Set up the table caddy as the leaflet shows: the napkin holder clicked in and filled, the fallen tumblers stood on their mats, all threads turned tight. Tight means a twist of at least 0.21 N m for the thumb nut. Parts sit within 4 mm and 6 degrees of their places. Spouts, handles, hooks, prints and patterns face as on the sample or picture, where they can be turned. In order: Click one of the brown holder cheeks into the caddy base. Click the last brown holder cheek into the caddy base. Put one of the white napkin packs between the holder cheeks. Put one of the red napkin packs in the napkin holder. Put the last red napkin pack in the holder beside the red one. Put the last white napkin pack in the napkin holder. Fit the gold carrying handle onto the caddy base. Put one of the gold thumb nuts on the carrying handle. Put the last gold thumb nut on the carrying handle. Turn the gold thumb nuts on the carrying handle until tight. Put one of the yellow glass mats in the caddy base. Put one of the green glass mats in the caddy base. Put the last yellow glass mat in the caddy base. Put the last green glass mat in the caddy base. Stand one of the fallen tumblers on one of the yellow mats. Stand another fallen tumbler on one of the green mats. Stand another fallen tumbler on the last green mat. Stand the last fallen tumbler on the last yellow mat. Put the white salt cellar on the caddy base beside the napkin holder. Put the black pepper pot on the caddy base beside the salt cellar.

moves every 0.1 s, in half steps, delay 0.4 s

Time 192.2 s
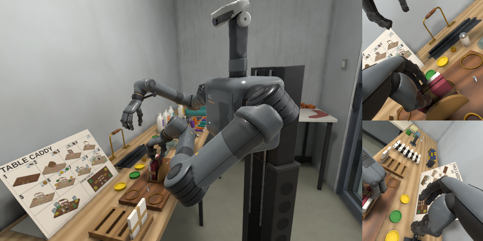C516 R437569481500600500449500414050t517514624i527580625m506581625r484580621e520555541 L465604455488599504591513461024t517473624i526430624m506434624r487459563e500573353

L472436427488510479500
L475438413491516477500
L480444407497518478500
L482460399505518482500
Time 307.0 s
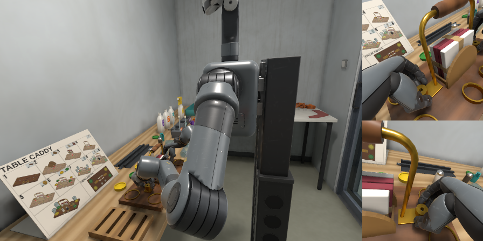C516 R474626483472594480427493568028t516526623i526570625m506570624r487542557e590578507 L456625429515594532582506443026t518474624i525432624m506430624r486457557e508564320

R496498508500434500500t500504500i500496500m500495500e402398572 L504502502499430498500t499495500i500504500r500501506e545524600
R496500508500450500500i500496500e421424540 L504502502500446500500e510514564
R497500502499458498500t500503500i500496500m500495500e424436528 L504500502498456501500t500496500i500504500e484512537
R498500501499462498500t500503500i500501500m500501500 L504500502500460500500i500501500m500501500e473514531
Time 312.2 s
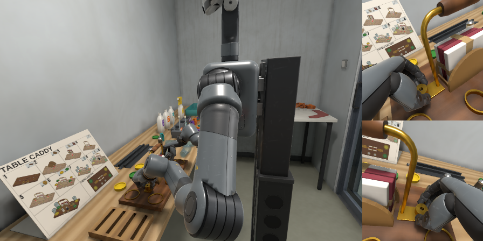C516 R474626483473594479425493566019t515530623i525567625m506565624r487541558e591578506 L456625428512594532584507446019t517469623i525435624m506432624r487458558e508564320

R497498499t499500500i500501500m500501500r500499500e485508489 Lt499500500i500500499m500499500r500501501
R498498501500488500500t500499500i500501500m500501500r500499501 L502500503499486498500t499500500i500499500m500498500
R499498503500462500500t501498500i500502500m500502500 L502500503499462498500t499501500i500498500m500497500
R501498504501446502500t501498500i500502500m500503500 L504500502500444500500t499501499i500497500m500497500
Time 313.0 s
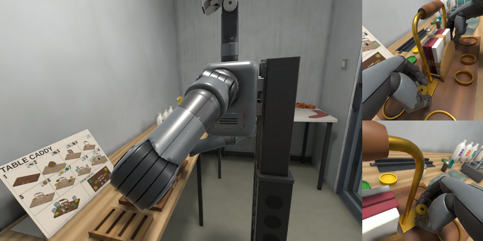C516 R474626483467594493461493592023t516528623i525569625m506566624r487542557e587585488 L456625428526594524553507416022t517473623i525436624m506432624r487458558e485547320

R496500505497396499500t501498500r500499504 L504502495497394499500m500499500r500501505
R496500508499406498500r500499504 L504502499498402501500i500499500e628562630
R496500508499416498500t501499501m500501501r500499506 L503502501498410501500t500499500m500501500r500500504
R496498508499430498500t500503501i500495500m500496501r500500506e401396578 L504502499497426499500t500494500i500505500m500500501r500500504e553526606
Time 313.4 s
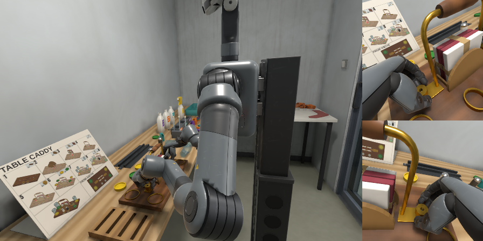C516 R474626483475594477419493558027t516526623i526571625m506569624r487542558e590576512 L456625429510593534589507455026t517474623i525433624m506430624r487459558e516570323

R496498508500448500500r500500504e418420547 L504502499499442498500i500503500e515516572
R498500501500456500500t500505500i500495500m500495500e424434530 L506500501500454500500t500499500i500499500m500501500e488514542
R498500501499460498500t500502499i500499499m500499499 L506500501498458501500t500498499i500500499m500503499e474514530
R501500502499472498500t501505499i500497499m500498499r500500498 L503500501497472499500t501494498i500503499m500505498r500500497e475510520
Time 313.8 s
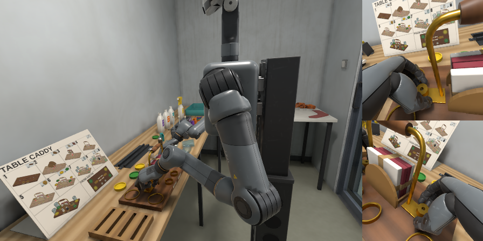C516 R474626483494594466400493499029t517524623i526571625m506570624r487540562e573551543 L456625429488594533599507516029t517476624i526431624m506429624r487460563e544584349

R502500503500494500500t501509497i500494498m500496498r500500497 L500500500499494498500t501490497i500506499m500506498
R504500499500516500500t501510497i499493498m500495498r500500497 L502500499502516499500t501493498i500504499r500500497
R505498497500532500500t500510497i499492498m500495498r500500497 L502498499500532500500t501492498i500504499r500500497e503490462
R503498498500542500500t501509498r500500497e581568473 L501500497500542500500m500504499r500500497
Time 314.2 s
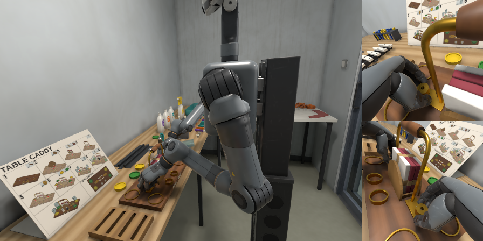C516 R473626484508594466410493458022t517528624i525568625m506567625r487540567e555536551 L456625429475594525582507557025t517472623i526431624m506430625r487460567e544587360

R503498498500548500500r500500497e577566467 L501500497500546500500t500491498i500505499m500505499r500500497
R504498495500560500500t503509498r500500497 L499500498503560501500r500500497
R504498495500576500500r500500497e608610409 L496500498503576501500i500506499
R504498495500590500500 L496500498503588501500m500506498r500499498
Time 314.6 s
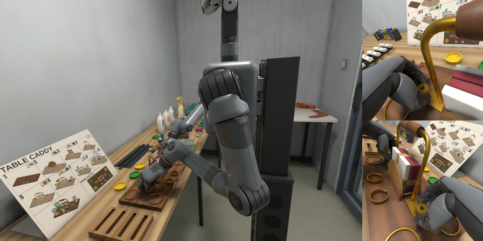C516 R473626484506594466407493464019t516531622i525568624m506566624r487540563e560539550 L456625429477594526586507551020t517469623i525433624m506432624r487459563e542587356

R502498496501600502500r500501498e590624334 L497500502502598499500r500499498e374424387
R502496496501604502500 L496500505502600499500
R502496496501596502500e525582335 L496500505502592499500
R501498497501586502500r500501499 L498500504502582499500t502490497i500503499r500499499
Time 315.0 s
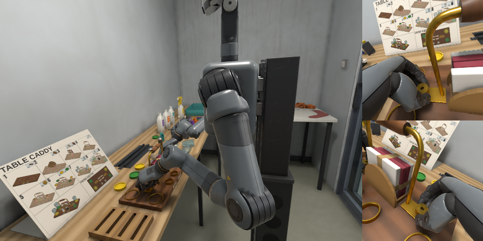C516 R474626484492594466400494506019t515530623i525567624m506566624r487540559e578557538 L456625428490594533599507509019t517469623i525433624m506432624r487459559e535581339

R499498498499576503500 L499500506502572499500
R501496497498564501500e471530404 L499500506502562499500e384408514
R499496498500554500500e463522438 L499500506502552499500e403420528
R499496498501536502500 L499498506501534497500
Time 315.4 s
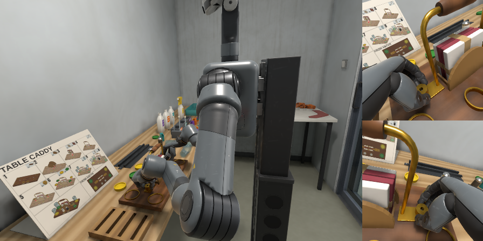C516 R474626483472594480428493569019t516530623i525567624m506566624r487541558e591579504 L456625428514594531581507442018t516469623i525435624m506433624r487458557e506563320

R500496500501516502500
hold
Lt500488497i500501500m500503499
Rt503508498i499494499m500496499r500501500 Lt500490498
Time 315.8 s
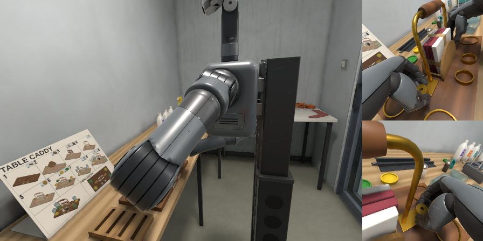C516 R474626483466594495468493594019t516530623i525567624m506565624r487542557e586586484 L456625428526594522547507412018t517470623i525436623m506434624r486458556e481543321

R498498501500500500500t501503500i500498500m500499500 Lt500496499i500501500m500501500
R498498501500496500500t500499500i500501500m500501500r500499500 L502500506500496500500t500501500i500500499m500500499
R499498503500478500500t500499500i500501500m500501500r500499500e513492537 L505500507500478500500t500501500i500499500m500499500
R501498504500456500500t500499500i500502500m500502500 L505500504500456500500t500501500i500498500m500498500
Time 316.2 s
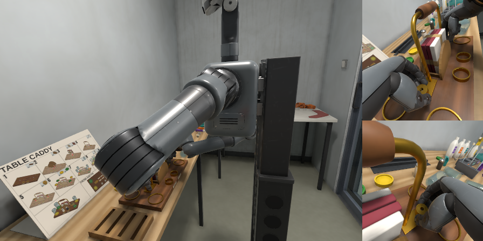C516 R474626483465594498474493596019t516530623i525567624m506565624r487542557e584586482 L456625428529594520542507410019t517470623i525436624m506434624r486458556e477539323

R501500504500440500500t500498500i500503500m500502500 L506502501500438500500t501501499i500497500m500497500
R502500506500430500500i500502500m500502500e527460607 L503502498500426500500i500499500m500499500
R502500506500422500500 L502502496498420501500
R500500507498410501500t500499500e494428647 L502504496498408501500t500502501i500499501m500499501r500501504
R496502505498398501500t501498500r500500502 L502504496497394499500
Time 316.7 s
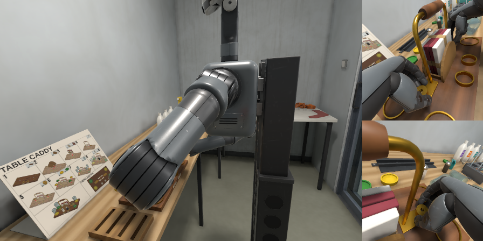C516 R473626483467594492459493591024t516527623i525568625m506567624r487542557e587585490 L456625429525594524555507417023t517473623i525435624m506433624r486458556e486547320

R496500505498398501500m500501500r500499505 L504502495497394499500i500499500
R497500507499408498500t501498500r500499505 L504500499498404501500
R498500508499420498500t501502500i500497500m500498500r500499508 L503502501498414501500t499497500i500501500r500501507e578536621
R497498509499436498500t500505500i499495500m500496500e405400570 L504504499497430499500t499498500i500498501
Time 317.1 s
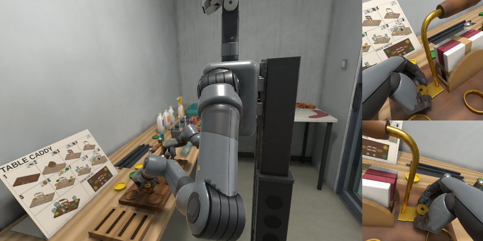C516 R474626483476594475416493554027t515526623i526570625m506569624r487542557e590574515 L456625429508594534591507459026t518474623i525433624m506430624r487458557e518571324

R496500508499452498500i499495500m500498500e422424541 L504502499499448498500t500495499i500501500m500503499r500501504e506514559
R498500501500458500500t500504500i500499500m500502500e423434529 L504500499500458500500t501490498i500504499m500505499r500500498e480512535
R501500502500460500500t500501499i500497499m500499499 L503500501500460500500t501487497i499506499m500507498e470512528
R499500503t501506498i500495498m500496498r500500497 Lr500500497
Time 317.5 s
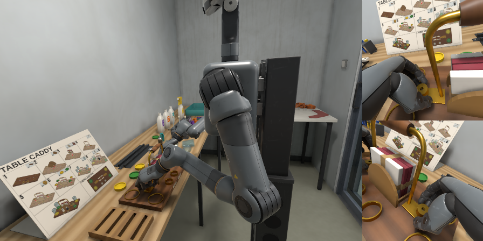C516 R474626483497594466401493488029t517524623i526570625m506570624r487540563e571550544 L456625429484594532596507527028t517475624i525432624m506429625r487459562e544585350

R499498506502500499500t501510497i499493498m500493498 L500500500497498499500i499507499m500507498r500500497
R504500499502520499500r500500497 L502500499500520500500r500500497
R504500499500536500500r500500497 L501500497500536500500t501490497r500500497
R504500499500544500500r500500497e583568472 L501500497500544500500r500500497
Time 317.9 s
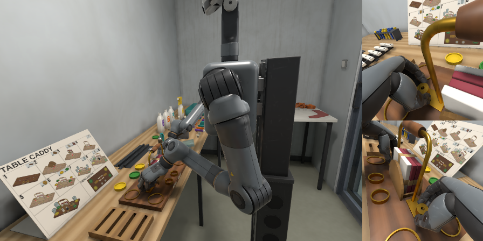C516 R474626484509594466411493456022t517529623i525567625m506569624r487540567e554535551 L456625429475594525581507558020t517469623i525432624m506432624r487460564e543587360

R504500499500550500500r500500497e580566465 L499500498500548500500
R502500496500564500500r500500497 L499500498502562499500r500499498
R504498495498580501500e610616403 L497500499502578499500
R503498498498594501500t503509498m500495499r500501497 L497500499503590501500
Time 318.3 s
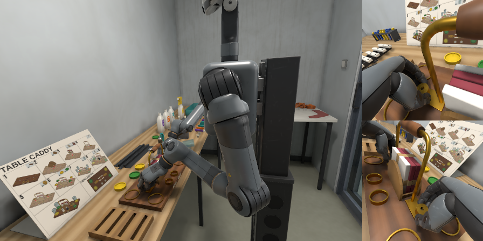C516 R473626484506594466406493465020t516530623i525566624m506567624r487540563e560540550 L456625429478594526587507549019t517469623i525433625m506433624r487460561e541587355

R503498498500604500500 L497500502503600501500r500499499e372416391
R503498498500604500500e553604318 L496500505503600501500
R502498499501596502500r500501499 L496500505502592499500
R502498499501588502500e492556358 L497500507502582499500
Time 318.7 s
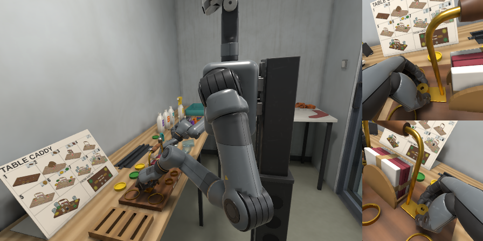C516 R474626484491594467401493509020t515530622i525566624m506567624r487540559e579558537 L456625429492594533600506506018t517468623i525434625m506432624r487459558e533581337

R502498499500576500500 L497500507501572497500e370402502
R502498499500566500500 L497500507501562497500e394418519
R503498501501552502500t502506499i500497499m500496499e468518442 L499500506502548499500t501493498i500501499m500503499
R501498502501528502500t500501500i500499500m500499500 L501500504502524499500t500498500i500499500m500499500
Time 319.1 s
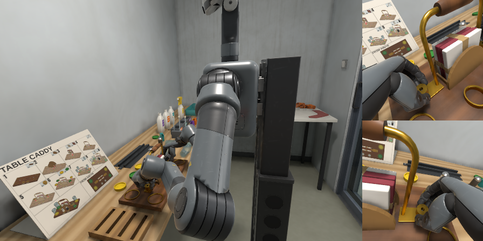C516 R474626483471594481430493571020t516530623i525566624m506567624r487542557e591580503 L456626428515594531579507439018t516469623i525435624m506433624r487458557e503561319

R502500503500500500500t500499500i500501500m500501500 L501500504501498497500t499500500m500498500
R503500505500472500500t500498500m500502500 L503500505499470498500t499500499i500498500m500497500
R503500508500452500500t500498500i500502500m500502500e530478572 L505502504500450500500t499501499i500497500m500497500
R503500508500438500500t500497500i500503500m500502500e529466596 L506502501500434500500i500497500m500497500
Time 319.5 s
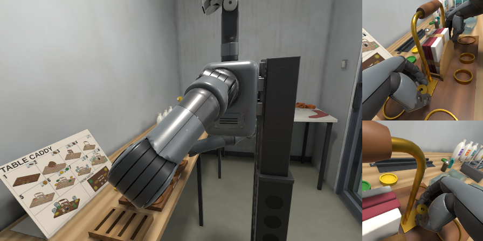C516 R474626483466594496470493595020t516530623i525566625m506567624r487542557e585586484 L456625428527594521545507411018t517470623i525437624m506434624r487458557e480542321

R501498509500428500500t500498500i500502500m500501500e524456612 L503500501500424500500t500501500m500499500
R500500510500420500500t500498500r500500501e509442627 L501500497498414501500t500502500i500498500m500501500r500501501
R498500508498406501500t501498500i500501500r500499505e483418655 L502502496498400501500t500503501i500498501m500501501r500501505
R497500507498398501500t501498501r500498506 L502504496497392499500t500503501i500498501m500500501r500501505
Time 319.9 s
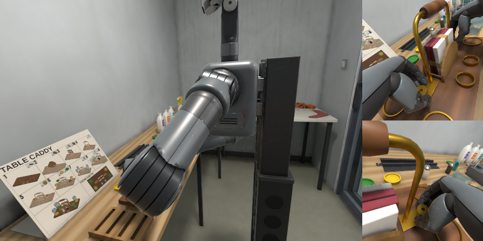C516 R473626483467594490454493588024t516528623i525567625m506570625r487542557e587584492 L456625429524594525559507419023t517472623i525434624m506431624r487458557e489550319

R498498508498404501500t501498501r500498506 L502504496497398499500r500501505e643572635
R498500508499414498500r500499505 L503500498498408501500
R496500508499426498500t500504500i500496500m500495500r500500504e394388590 L503500498498420501500t500496500i500505500r500500505e565528613
R494498509500442500500t500506500i500495500e412412555 L502502499497436499500t500495500i499506500e528518583
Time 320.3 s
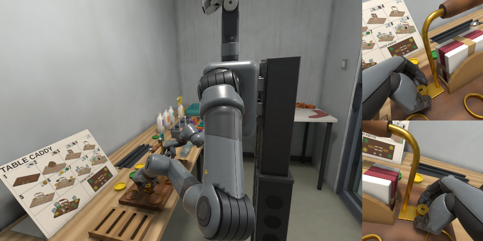C516 R474626483479594473412493546028t516526623i526569625m506571625r487542558e588572519 L457625429506593535594507466027t516474623i525431624m506430624r487459559e523574327

R496498505500456500500i500495500m500495500e423430536 L503502501497450499500t500495500i500503500e495514552
R499500503500460500500t500501499i500499499m500499499e422434524 L506500501500458500500t501500500i500502499m500502499e478514532
R501500502500466500500t501505498i500497499m500498498r500500499 L504500499500464500500t501497499i500504499m500503499r500500499e474512523
R501500502499486498500t501509497i500495498m500496498r500500497e470476506 L502500499500484500500t501492498i499507498m500505499r500500497
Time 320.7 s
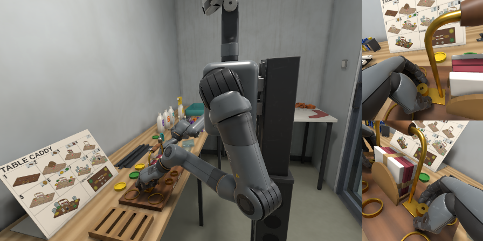C516 R474626484499594465402493483028t517524624i526569625m506570625r487540566e569548546 L456625429483594531595507531028t516475623i525431625m506429625r487460564e546585352

R502498499501508497500t501511497i499493498m500495498 L502498499500508500500t501490497i499508498m500506498
R505498497502528499500m500495499r500500497 L503498498500528500500t500493498i500506498m500504499r500500497e505492468
R505498497500540500500r500500497e581564476 L503498498500542500500r500500497
R504498499498548501500r500500497e582566468 L501498497500548500500t500493498i499507498m500504499r500500497
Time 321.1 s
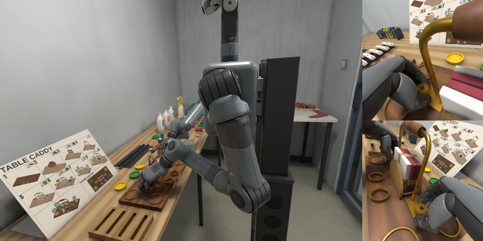C516 R473626485509594467411492455022t517529623i525568625m506567624r487540566e553534551 L456626429474594524580507560023t517471623i525433625m506431624r487459567e543588361

R504498495500558500500t502509498r500500497e591582449 L501500497500558500500t500492498i499508498m500505498r500500497
R504498495501574502500 L498498497500574500500m500506498r500500497
R504498495499586503500r500501497e610624374 L498498497503586501500e423448388
R504498495501598502500 L497500499503598501500t501493498m500504499r500499497
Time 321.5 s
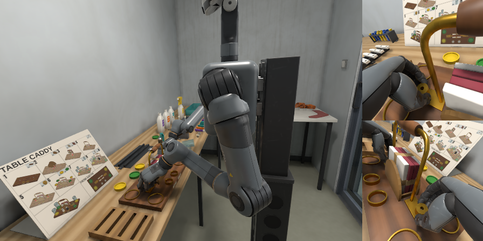C516 R473626484506594466406494466020t516530623i525567624m506566624r487540563e563542549 L456626429477594526586507550019t518469623i525434625m506432624r487459563e542586354

R502496496501606502500e563610316 L498500504503602501500t501495499i500505499m500503499e350402394
R501496497500598500500r500501499 L498498504502594499500
R499498496501586502500 L498498504501584497500t501494499m500504499r500499499
R501496497501576502500 L498498504501574497500t501494499e361392488
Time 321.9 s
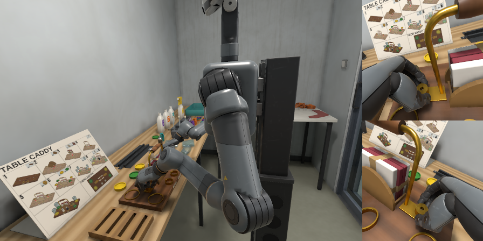C516 R474626484487594468402493519020t516530623i525567624m506566624r487540559e583563532 L456626429495594534600507496018t517469623i525435624m506432624r487459559e531579335

R501496497501566502500 L497498502502562499500t501493498m500504499e385406509
R498498497500558500500e463522431 L498500504502556499500t501491498m500505499e399418526
R499496498500540500500 L497498502502538499500t500489497
Re484506491
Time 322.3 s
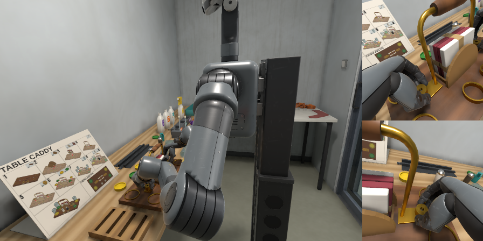C516 R474626483470594484437493577020t515530623i525566624m506566624r487542557e591581497 L457626429518594529574507433018t517469623i525437624m506432624r487458557e499558319

R500496500501504502500t504510497r500501499
hold
hold
R498498501500498500500t502509498 L501500504t499490497
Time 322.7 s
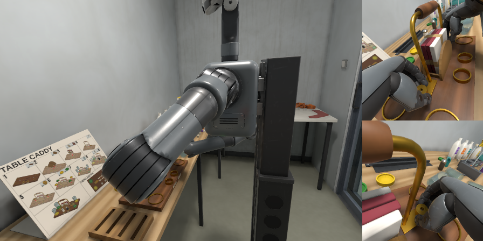C516 R474626483466594497473493596020t515529623i525566624m506566624r487542557e585586481 L456626428528594521543507410017t518470623i525438624m506434624r486457557e479541322

R499498503500494500500t501504499i500498499m500498499 L502500506500496500500t500496499i500501500m500502500
R499498503500476500500t500499500i500501500m500501500 L503500505500476500500t500501500i500499500m500499500
R498498504500454500500 L505500504499454498500t500501500
R501498504498438501500t500499500i500502500m500502500 L505500504499436498500t500501500i500498500m500498500
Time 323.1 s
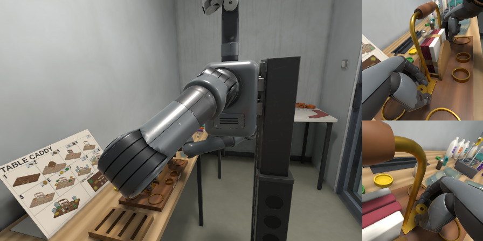C516 R474626483465594498475493596020t517529623i525566624m506566624r486543556e584586482 L456626428528594521542507410017t518470623i525438624m506433624r486457557e478540322

R502500506498428501500t500499500i500503500m500503500e528462612 L503500501500426500500t500502500i500497500m500498500
R503500508500422500500i500502500 L502500496498418501500t500503500i500496500m500496500
R500502507500410500500e490428655 L502502496498406501500m500497500
R498502504500396500500t500498500m500501500r500499502 L501502494498392501500e685606611
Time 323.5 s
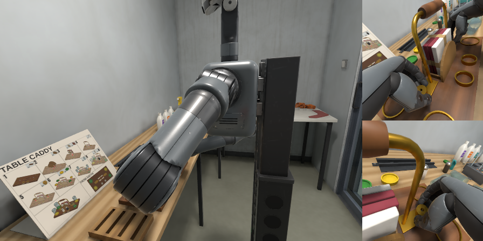C516 R473626483467594492458493590023t516527623i525567624m506566624r486543556e587585488 L456625429525594525556507417020t518472623i525438624m506432624r486457557e487548319

R498502504499398498500m500501500r500499505 L501502494497392499500
R498500508499410498500t500498500i500501500r500499505 L502502496497404499500
R498502508499420498500t500502500i500500501m500498500r500498508e396384603 L502502496498414501500t499497500r500502510e574534619
R497500507499436498500t500504500i500497500m500495500e405404567 L502502496498430501500t499495500i500503500
